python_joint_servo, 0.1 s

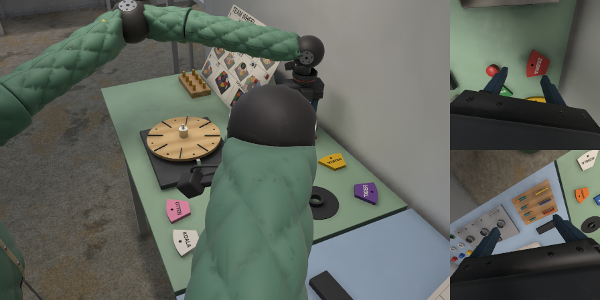R joints 119 59 -91 120 -65 103 -110, 599 -267 287, 0 0 -100, 11 99 0, 110. L joints 109 40 -114 74 108 -83 -68, 946 345 78, -1 0 -100, 99 -13 -1, 69. Torso joints 488. Base. Camera 474 -559 706, 21 77 -60, 97 -26 -1
right.servo_j([2.084, 1.023, -1.586, 2.086, -1.129, 1.797, -1.919])
right.gripper.move(0.110)
left.servo_j([1.901, 0.692, -1.996, 1.284, 1.877, -1.451, -1.183])
left.gripper.move(0.069)
torso.move(0.488)
base.move(0.000, 0.000, 0.000)

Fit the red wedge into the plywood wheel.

right.servo_j([2.084, 1.024, -1.586, 2.088, -1.129, 1.796, -1.918])
left.servo_j([1.853, 0.639, -1.989, 1.180, 1.866, -1.428, -1.219])
